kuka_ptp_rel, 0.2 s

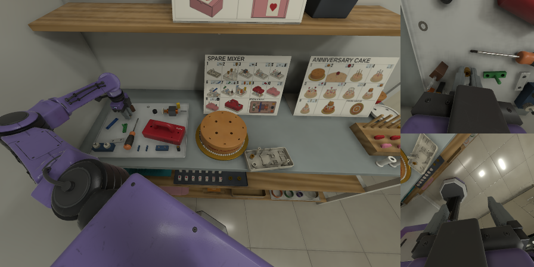R joints 163 74 57 118 8 -151 109, 341 -319 375, 0 0 -100, 0 -100 0, 94. L joints 102 97 63 81 -62 -90 -53, 367 653 29, 0 0 -100, -90 -45 1, 16. Torso joints 780. Base. Head 31 55. Camera 112 37 625, 49 29 -82, 52 -86 0

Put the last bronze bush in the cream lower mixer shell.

R: PTP_REL {A1 0.07, A2 0.07, A3 -0.04, A4 0.03, A5 0.05, A6 -0.08, A7 0.05}
L: PTP_REL {A1 0.92, A2 1.00, A3 1.79, A4 1.24, A5 0.32, A6 -3.34, A7 1.78}
L: GRIP(0.2)
